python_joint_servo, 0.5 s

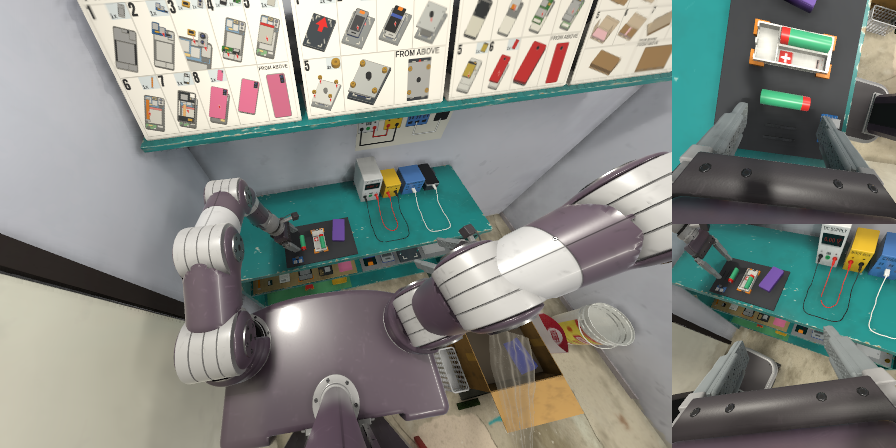R joints 77 5 35 132 63 46 9, 238 -321 326, 58 36 -73, 55 -84 3, 94. L joints 1 65 29 69 59 28 38, 478 109 61, 3 -40 -92, -100 -8 0, 86. Torso joints 871. Base. Camera 10 -10 932, 51 -7 -85, -13 -99 0
right.servo_j([1.350, 0.083, 0.610, 2.299, 1.102, 0.809, 0.151])
right.gripper.move(0.094)
left.servo_j([0.021, 1.130, 0.512, 1.208, 1.022, 0.483, 0.666])
left.gripper.move(0.086)
torso.move(0.871)
base.move(0.000, 0.000, 0.000)

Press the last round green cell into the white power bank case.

right.servo_j([1.349, 0.083, 0.610, 2.298, 1.103, 0.809, 0.152])
left.servo_j([0.005, 1.179, 0.504, 1.168, 1.031, 0.478, 0.673])
left.gripper.move(0.082)
